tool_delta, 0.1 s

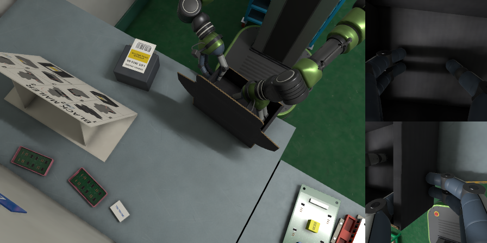R 120 979 494, 16 80 -58, -76 48 44, 7, tips 0 -15 144, 12 8 143, -12 10 144. L 218 990 358, -11 97 -20, -78 3 62, 58, tips 0 38 145, 12 -37 147, -12 -37 147. Base. Camera 1812, 1 95 32, 100 -1 0

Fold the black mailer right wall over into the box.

R500499499487501501493t500526486i500486493m500487495 L496499510500500500508t500503501i500500500m500491502 B500500500
